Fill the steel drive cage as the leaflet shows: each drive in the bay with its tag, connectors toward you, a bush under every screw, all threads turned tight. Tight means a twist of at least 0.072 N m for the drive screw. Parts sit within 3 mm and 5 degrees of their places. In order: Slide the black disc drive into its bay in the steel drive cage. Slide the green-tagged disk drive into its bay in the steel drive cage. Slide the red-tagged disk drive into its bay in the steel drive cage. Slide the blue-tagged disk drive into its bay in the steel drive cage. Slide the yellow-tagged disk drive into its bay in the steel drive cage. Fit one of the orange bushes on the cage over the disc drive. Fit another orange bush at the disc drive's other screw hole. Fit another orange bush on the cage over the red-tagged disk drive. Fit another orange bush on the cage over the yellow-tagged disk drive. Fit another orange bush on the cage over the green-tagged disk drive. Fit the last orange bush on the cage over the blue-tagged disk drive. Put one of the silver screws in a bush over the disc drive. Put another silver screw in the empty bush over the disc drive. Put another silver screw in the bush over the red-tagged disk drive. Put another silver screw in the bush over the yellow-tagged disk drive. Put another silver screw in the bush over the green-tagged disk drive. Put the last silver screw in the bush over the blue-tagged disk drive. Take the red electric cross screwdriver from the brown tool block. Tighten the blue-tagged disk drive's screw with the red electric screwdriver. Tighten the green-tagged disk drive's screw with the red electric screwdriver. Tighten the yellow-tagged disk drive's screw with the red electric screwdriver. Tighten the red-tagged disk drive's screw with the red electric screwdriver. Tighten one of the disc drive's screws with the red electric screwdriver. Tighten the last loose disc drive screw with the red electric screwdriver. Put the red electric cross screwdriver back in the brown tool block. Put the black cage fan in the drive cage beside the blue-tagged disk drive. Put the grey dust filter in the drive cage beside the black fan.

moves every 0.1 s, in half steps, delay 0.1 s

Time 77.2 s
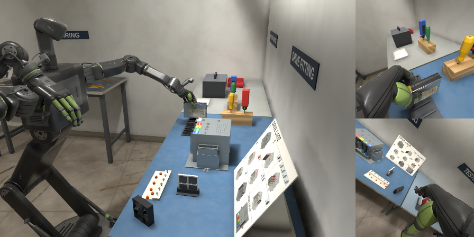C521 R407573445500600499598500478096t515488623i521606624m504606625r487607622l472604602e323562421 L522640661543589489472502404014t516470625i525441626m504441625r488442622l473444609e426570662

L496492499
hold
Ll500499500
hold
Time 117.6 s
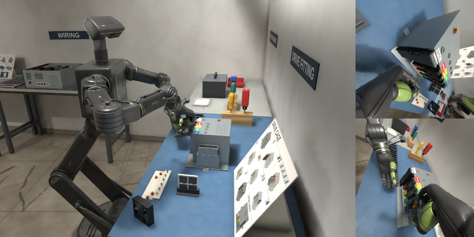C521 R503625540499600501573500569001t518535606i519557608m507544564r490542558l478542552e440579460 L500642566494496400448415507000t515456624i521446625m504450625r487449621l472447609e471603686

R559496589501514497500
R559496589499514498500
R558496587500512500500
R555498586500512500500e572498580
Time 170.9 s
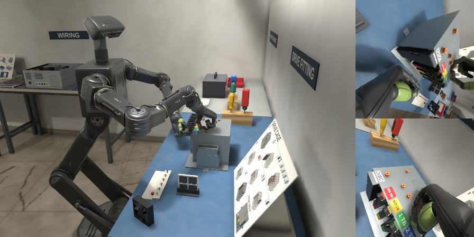C521 R530629545500600501595500530001t518535605i518558607m507543569r490540561l479540556e461589476 L500642567494496400448415507000t515456624i521446626m504449625r487449621l472447609e471603686

R498482501t500502500m500500497r500500497l500500498
R497484499m500500497l500500498
Rt500503499r500501498l500501498
Ri500498500m500501498
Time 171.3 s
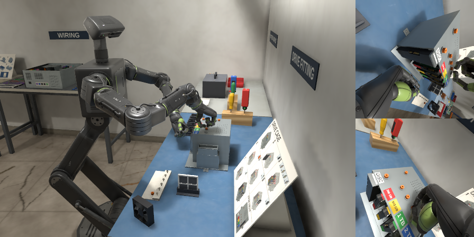C521 R529627544500600501595500530000t518537605i519554606m507543566r490540559l479540553e461588476 L500642567494496400448415507000t515456624i521446626m504449625r487449621l472447609e471603686

Rt500503501i500498502m500500509r500500507l500499507
Ri500498502
R497490499t500491502i499511502
R494474497502498499500i499511500
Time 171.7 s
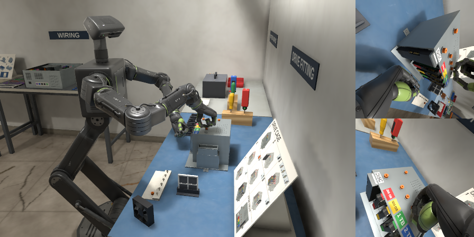C521 R529627544500600501595500530000t518539606i519553608m507543573r490540565l479539559e461588475 L500642567494496400448415507000t515456624i521446626m504449625r487449621l472447609e471603686

R481472481502492499500
R463484456500482500500
R446496436500472500500
R436500423500468500500
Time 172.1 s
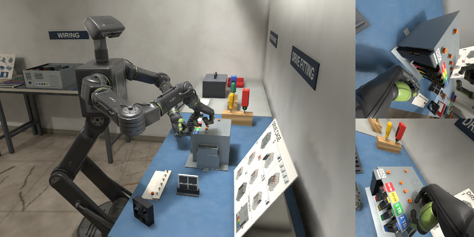C521 R524623538500600501592499539008t518530607i518563608m507543574r490540566l479539560e456586471 L500642567494496400448415507000t515456624i521446626m504449625r487449621l472447609e471603686

R433504420500468500500
R433512420500468500500
R435522426501468502500
R436532427501468502500
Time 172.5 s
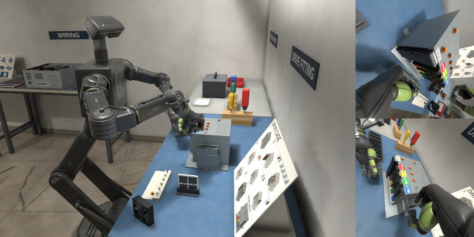C521 R509626520501600501580499561009t518529607i518564608m507543574r490540566l479539560e435583458 L500642566494496400448415507000t515456624i521446626m504449625r487449621l472447609e471603686

R440542430500470500500
R441552432499470498500
R442554433500470500500
R442554433498470501500
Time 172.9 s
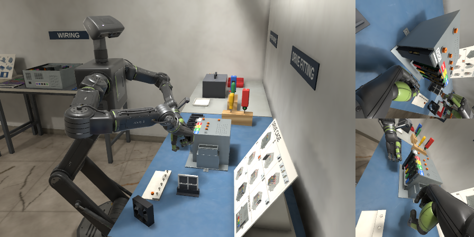C521 R496636505500600502564498577009t518529607i518564608m507543574r490540566l479539560e417580453 L500642566494496400448415507000t515456624i521446626m504449625r487449621l472447609e471603686

R442554433498470501500
R441554436500472500500
R441554436499472498500
R440556434497470499500
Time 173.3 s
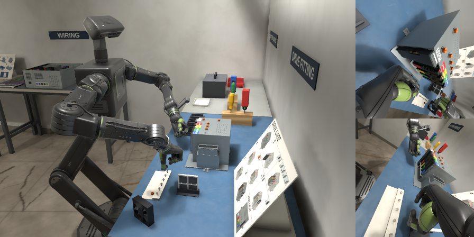C521 R484648491500600502546498589009t518529607i518564608m507543574r490540566l479539560e408576452 L500642566494496400448415507000t515456624i521446626m504449625r487449621l472447609e471603686

R445552439498470501500
R450544445498474501500
R459536456500480500500
R471524470500486500500
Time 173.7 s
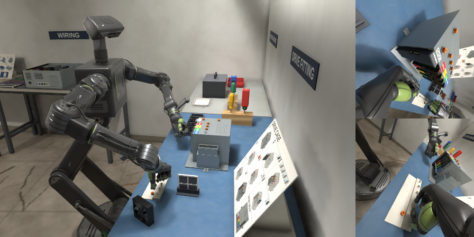C521 R473659478500600502528498596009t518529607i518564608m507543574r490540566l479539560e406575452 L500642566494496400448415507000t515456624i521446626m504449625r487449621l472447609e471603686

R482514483498490501500
hold
hold
hold
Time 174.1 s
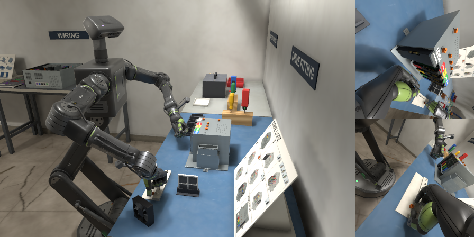C521 R470662474499600502522499598009t518529607i518564608m507543574r490540566l479539560e406575452 L500642566494496400448415507000t515456624i521446626m504449625r487449621l472447609e471603686

hold
hold
R499498503
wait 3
R498508508
R498518513
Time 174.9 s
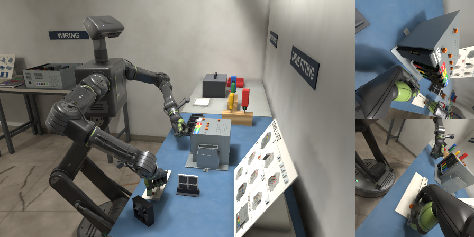C521 R470662474499600501522499598009t518529607i518564608m507543574r490540566l479539560e406575452 L500642566494496400448415507000t515456624i521446626m504449625r487449621l472447609e471603686

R497522511
R498520505
R499510503
hold
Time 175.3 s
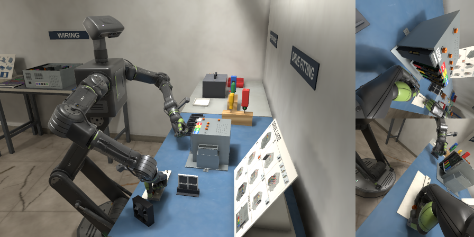C521 R470667476499600502522499598009t518529607i518563607m507543574r490540566l479539560e408578452 L500642566494496400448415507000t515456624i521446626m504449625r487449621l472447609e471603686

R496498502t500505500i500495500
hold
hold
Rt500502500i501495501
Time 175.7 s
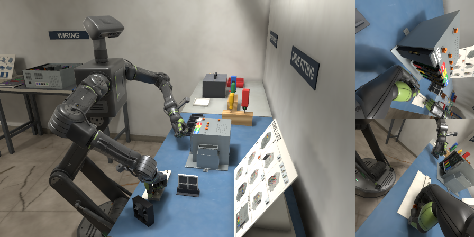C521 R470667476499600501522499598003t518533607i518559608m507543574r490540566l479539560e408578452 L500642566494496400448415507000t515456624i521446626m504449625r487449621l472447609e471603686

Rt500502500
Rt500498499i500500499
Rt500501498i500499498m500500498r500500499l500500498
Rt500502498i500498498m500500497r500500497l501500497
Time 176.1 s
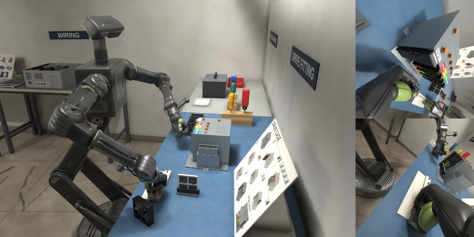C521 R470667476499600502522499598002t518533606i519558608m507543574r490540566l479539560e408577452 L500642567494496400448415507000t515456624i521446626m504449625r487449621l472447609e471603686

Rt500504499i500497499m500500497
R499492503m500500497r500500497l501501497
R499486503i500497499m500500497r500500497
R500482500m500500497l500500498
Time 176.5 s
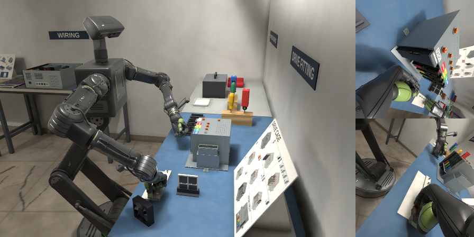C521 R470666476499600502522499598001t517534606i519557607m507544570r490540562l479540556e407577452 L500642566494496400448415507000t515456624i521446626m504449625r487449621l472447609e471603686

R500484500i500498499m500500497r500500497l500500498
R499490503t500502499r499501498
Rr499501499
Rr500501501
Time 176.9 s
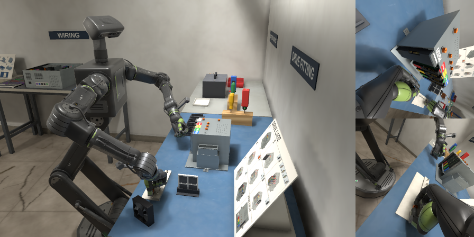C521 R470664476499600501522499598001t517534606i519557607m507544567r490541559l479540554e407576452 L500642566494496400448415507000t515456624i521446626m504449625r487449621l472447609e471603686

Rt501502499m500500501l500500501
R499496503
R502484512502506499500
R509470525501512497500
R515454537499516498500
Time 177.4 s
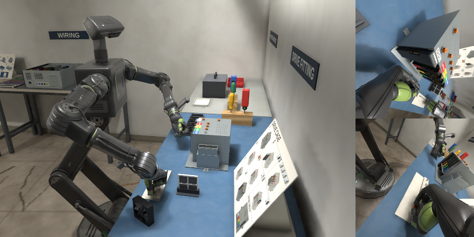C521 R470663477500600502524498597001t518534606i519557607m507543568r490542560l478540555e406576452 L500642566494496400448415507000t515456624i521446626m504449625r487449621l472447609e471603686

R519440549500522500500
R524430558500528500500
R527424563500530500500e481490499
R526422566502530499500
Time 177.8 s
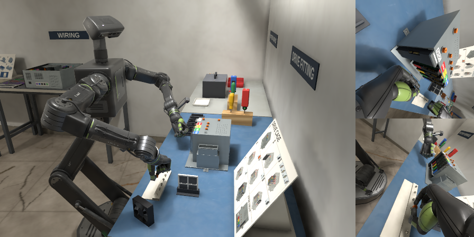C521 R475652487500600501539499592001t518534606i519557607m507544568r490542560l478540555e402571452 L500642567494496400448415507000t515456624i521446626m504449625r487449621l472447609e471603686

R527420567503532501500
R531422567501532502500
R537428569500532500500
R548440569502534499500
